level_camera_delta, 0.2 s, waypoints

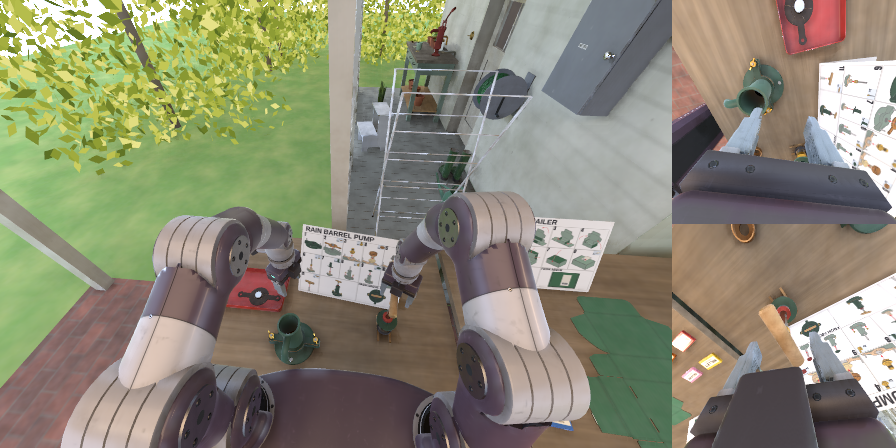R 183 688 356, 0 100 0, -86 0 51, 70. L -143 658 384, 0 100 0, 49 0 87, 60. Base. Camera 959, 0 72 69, 100 0 0

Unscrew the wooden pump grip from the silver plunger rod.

R500495500500557500500 L500500500 B500500500
